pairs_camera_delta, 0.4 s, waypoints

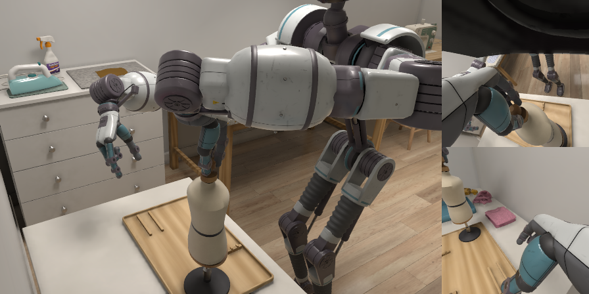R -287 51 1204, 44 86 27, -34 44 -83, 60, tips 21 3 153, 22 112 154, 9 55 93. L -25 35 866, -5 87 49, -30 45 -84, 20, tips 22 -38 153, 34 -78 155, 8 -80 154. Camera 833, 3 -88 -48

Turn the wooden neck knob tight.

R: position x=+1 y=+1 z=+1 rotation rx=+0.0 ry=+0.0 rz=+0.0 grip=+1 thumb thumb_x=-1 thumb_y=+0 thumb_z=+0 middle middle_x=+0 middle_y=-1 middle_z=-1 | L: position x=-1 y=-1 z=+2 rotation rx=-2.4 ry=+40.1 rz=+21.3 grip=-15 thumb thumb_x=+1 thumb_y=-14 thumb_z=-4 index index_x=-1 index_y=+8 index_z=-2 middle middle_x=+0 middle_y=+6 middle_z=-2
